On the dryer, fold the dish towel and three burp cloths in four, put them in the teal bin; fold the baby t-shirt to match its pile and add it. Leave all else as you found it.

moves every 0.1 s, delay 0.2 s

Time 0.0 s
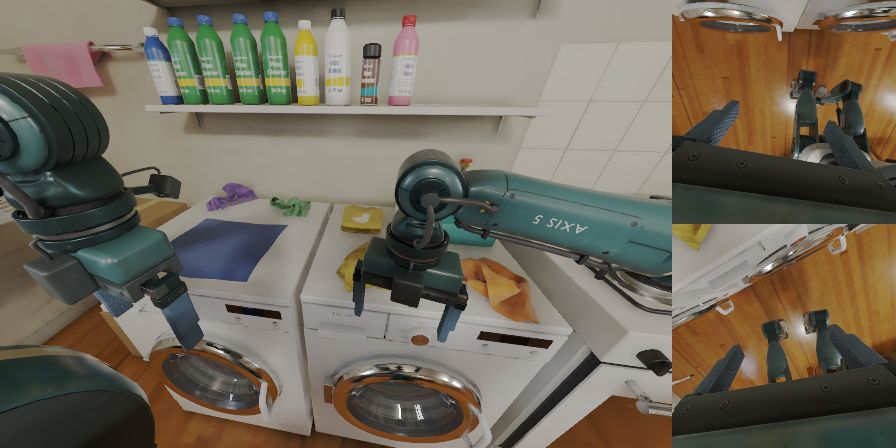C529 R519576302500600500593500464110e589532275 L442559291500600501593500464110e372528276 E520530

hold
R500498500 L500498500
R500492500e500492500 L500492500e500492500
R500483500e500483500 L500483500e500484500
R500476500e500478500 L500477500e500476499
R500474500e500476500 L500474500e500473498
R500474500e500475500 L500473500e500473498
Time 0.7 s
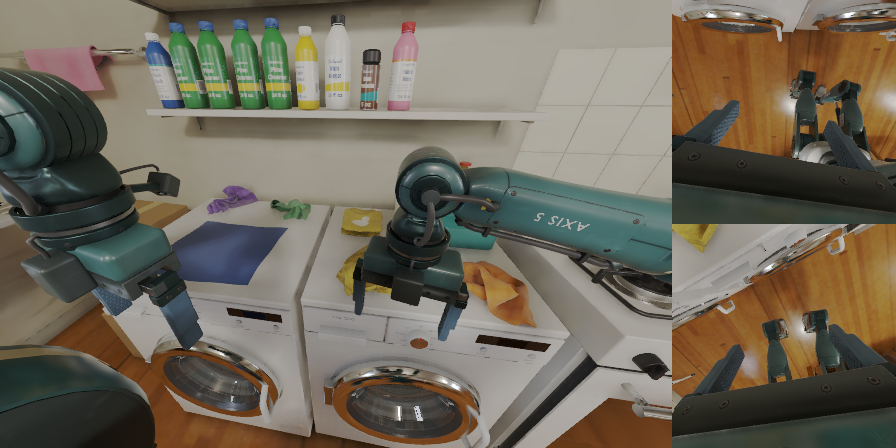C529 R519575302500600500593500464110e589533275 L442558291500600501593500464110e372528276 E520530

R500476500e500476500 L500476500e500476500
R500478500e500478500 L500478500e500478501
R500478500e500478500 L500478500e500478500
R500479500e500479500 L500479500e500479500
R500482500e500480500 L500482500e500482501
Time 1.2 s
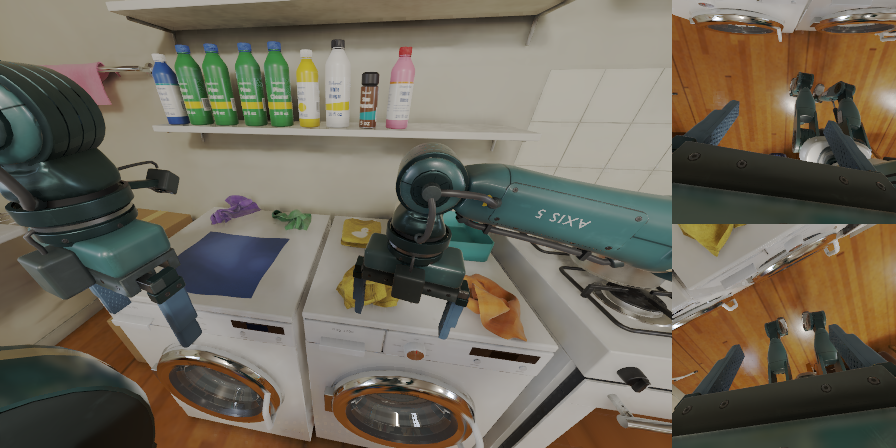C529 R519575302500600500593500464110e589533275 L442558291500600501593500464110e373527275 E520530

R500488500e501484500 L500488500e499487504
R500495500 L500495500e500494503
R500499500
L500500500
hold
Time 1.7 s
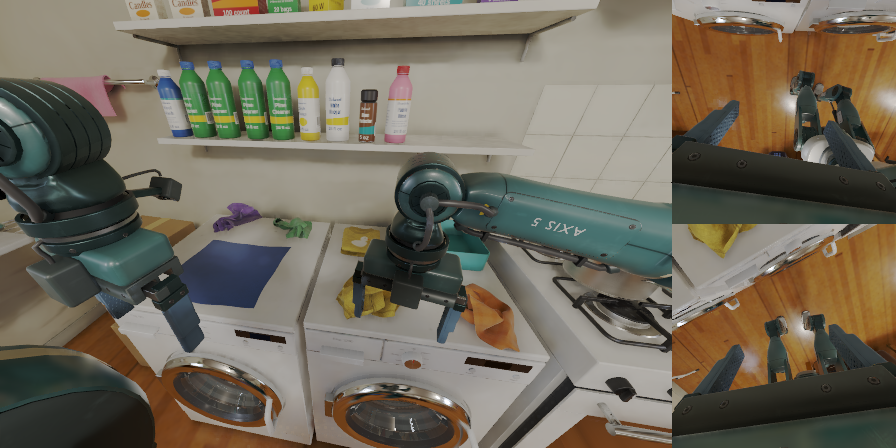C529 R519577302500600500593500464110e589533275 L442560291500600500593500464110e372528276 E520530

hold
E503500
E520502
E549505
E584509
E613512
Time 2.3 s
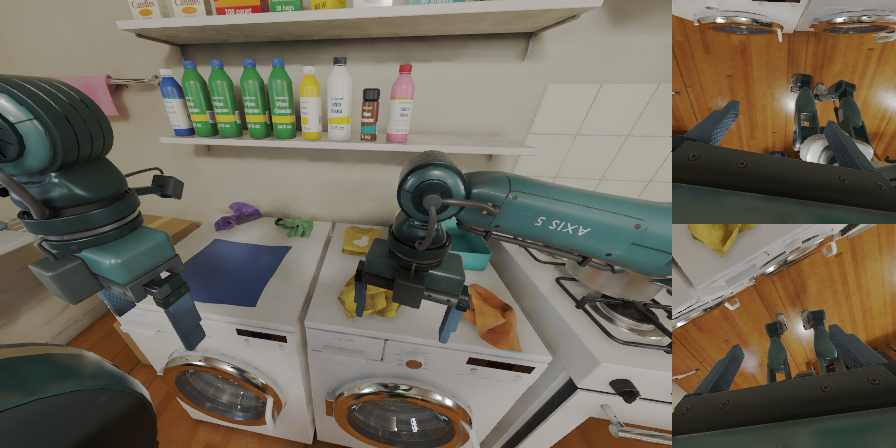C529 R521576302500600500593500463110e590533274 L444559292500600501593500463110e373528278 E522530

E629513
E630513
E614511
E584509
hold
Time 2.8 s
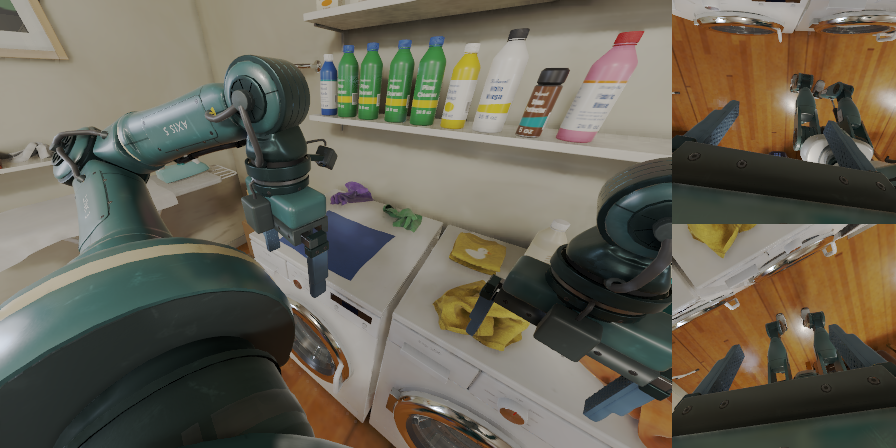C533 R557575278500600500560500420110e601531217 L487558310501600500559500420110e419527335 E553533

hold
hold
hold
hold
hold
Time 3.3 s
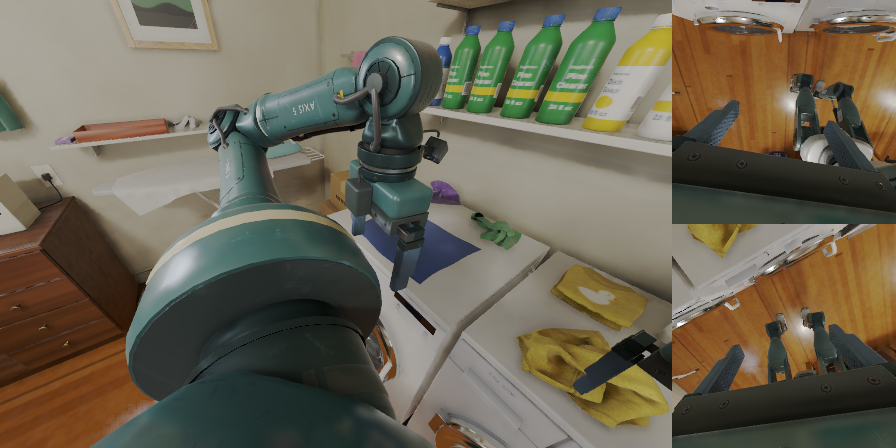C535 R570574258500600500534500406110e595530187 L511557309501600500534500406110e454526352 E570535

hold
B500501500
B501506501
B503513503
B505520505
B506526507
B507531508
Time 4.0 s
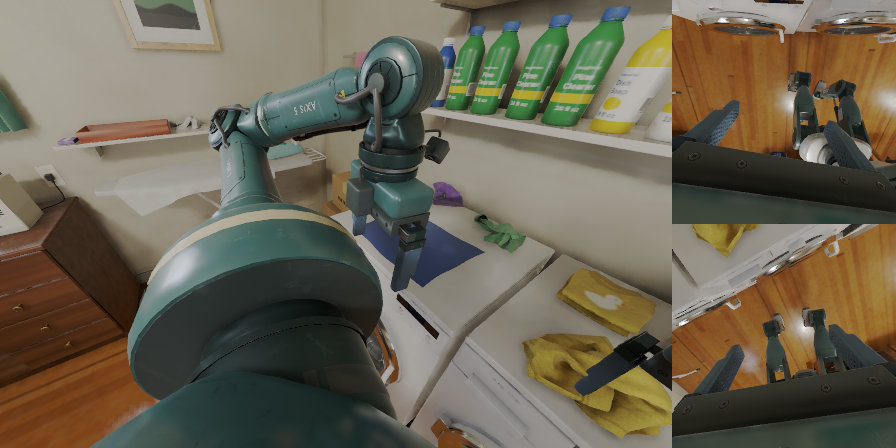C534 R570574258500600500534500406110e595530186 L511557309501600500534500406110e455526351 E570535

B507534509
B507534509
B507532508
B507529507
B506525506
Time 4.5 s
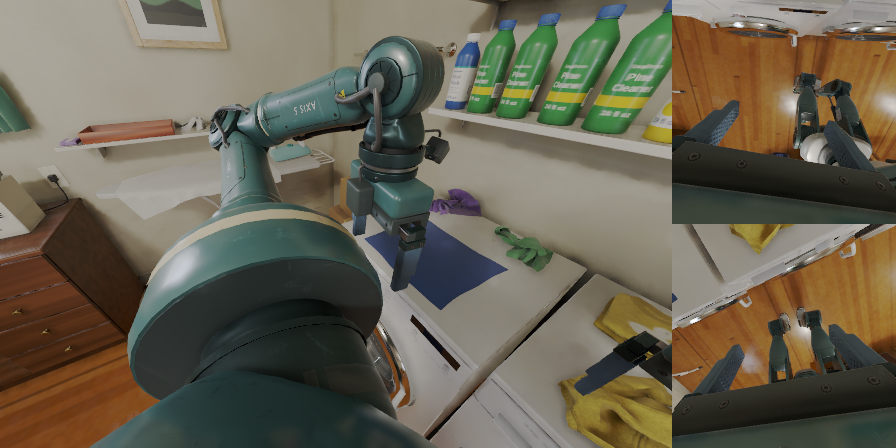C535 R570574258500600500534500406110e595530185 L511557309501600500534500406110e455526350 E570535

B504518505
B502511503
hold
hold
B500501500
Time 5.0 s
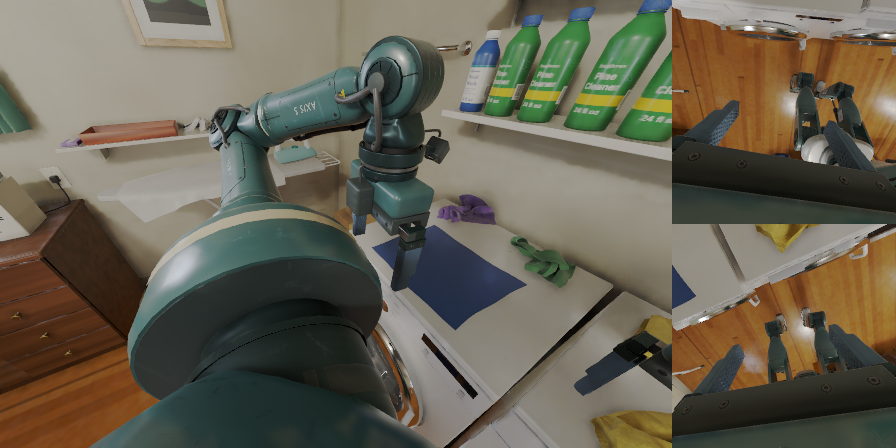C535 R570574258500600500534500406110e595530187 L511557309501600500534500406110e455526352 E570535

B501503501
B501504501
B501505502
B501506502
B502507502
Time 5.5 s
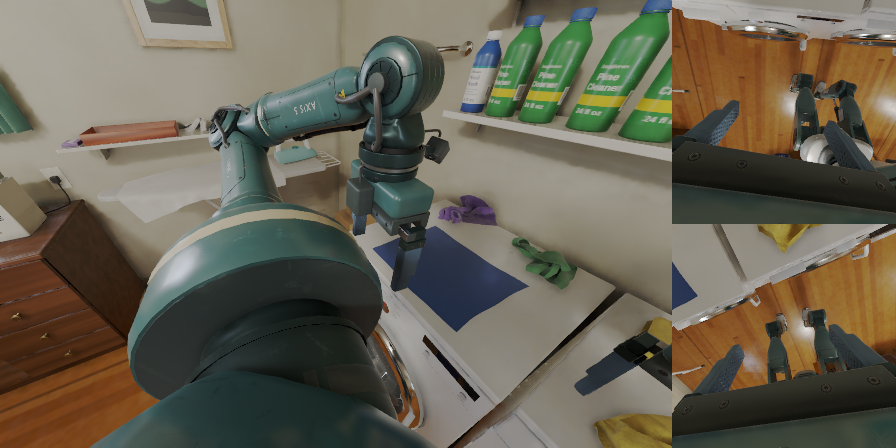C535 R570574258500600500534500406110e595530187 L511557309501600500534500406110e454526352 E570535

B502507501
B502508502
B502509502
B502510502
B502510502
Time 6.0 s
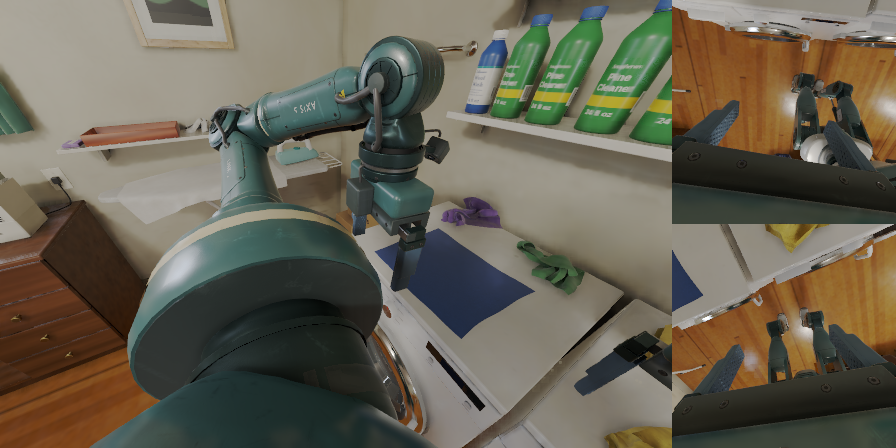C534 R570574258500600500534500406110e594530187 L511557309501600500534500406110e454526352 E570535

B502510503
B502510503
B502510503
B503511503
B503511503
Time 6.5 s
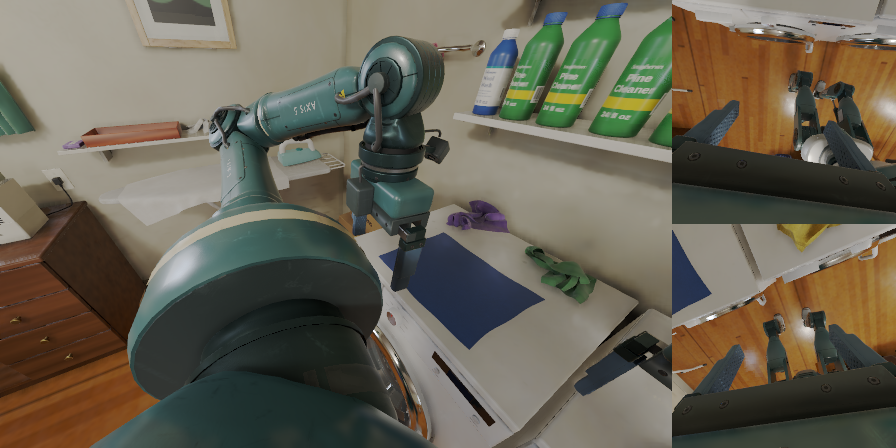C535 R570574258500600500534500406110e595530186 L511557309501600500534500406110e455526351 E570535

B503511502
B502510502
B502510503
B502509503
B502509502
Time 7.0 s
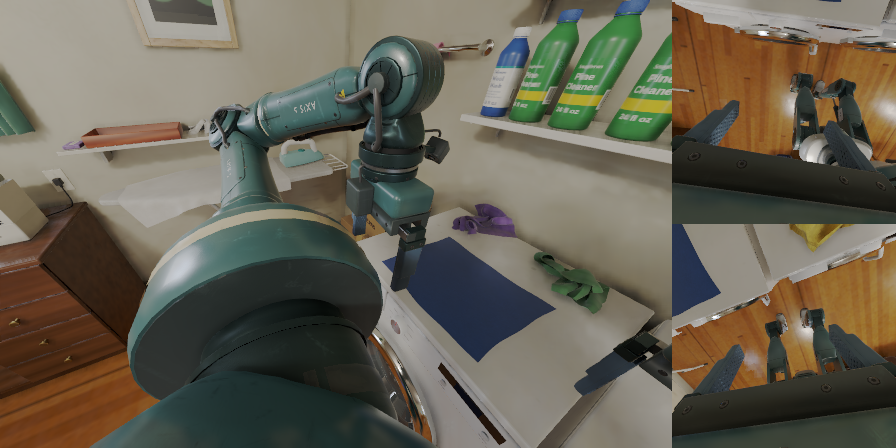C535 R570574258500600500534500406110e595530186 L511557309501600500534500406110e455526351 E570535

B502509502
B502508502
B501507502
B501506502
B501505501
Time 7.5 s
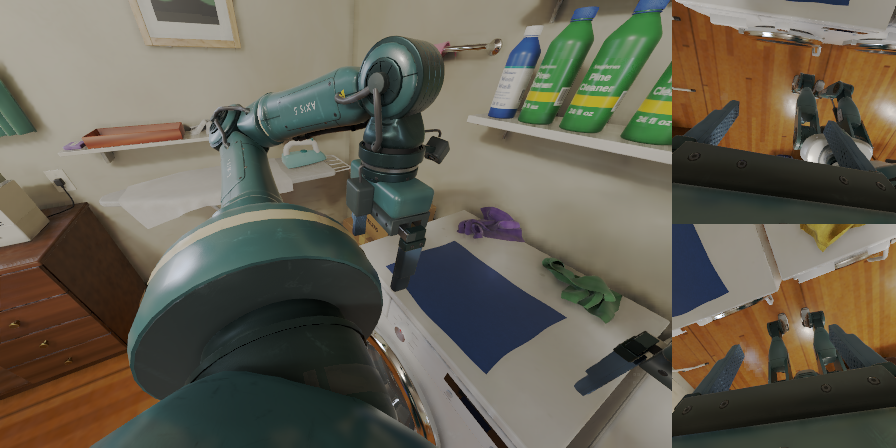C535 R570574258500600500534500406110e595530187 L511557309501600500534500406110e455526351 E570535

B501504501
B501504501
hold
hold
hold
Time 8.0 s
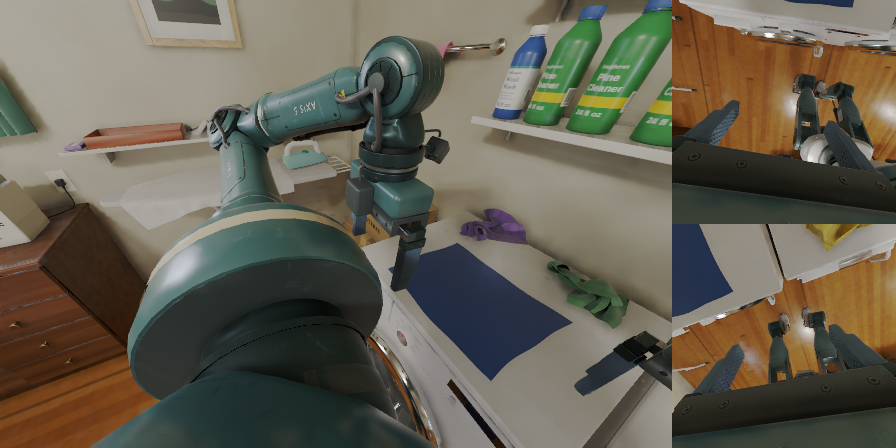C535 R570574258500600500534500406110e595530187 L511557309501600500534500406110e454526352 E570535

B500501500
hold
hold
B501501500
B501502501
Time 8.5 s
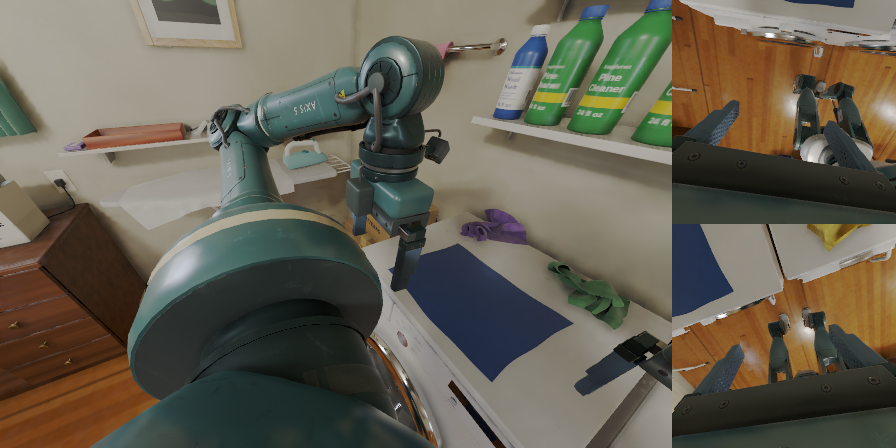C535 R570574258500600500534500406110e595530187 L511557309501600500534500406110e454526352 E570535

B501503501
hold
B500503500
B500503501
B501504501
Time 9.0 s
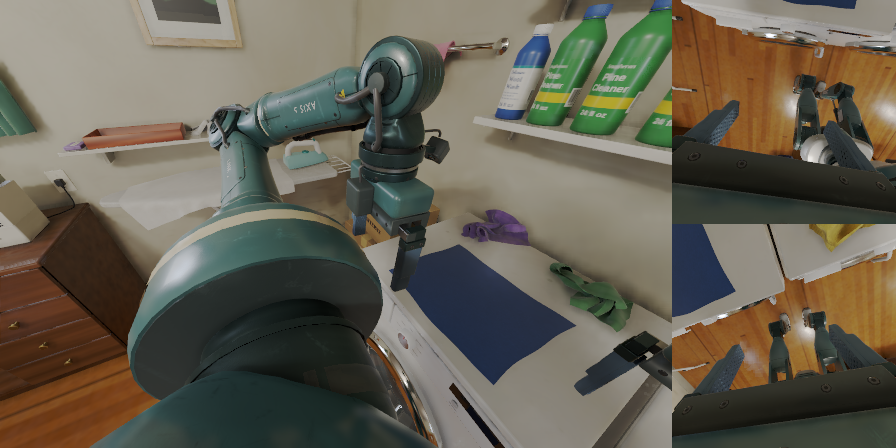C535 R570574258500600500534500406110e595530187 L511557309501600500534500406110e454526352 E570535

B501504501
B501504501
B501504501
B501504501
B501504501
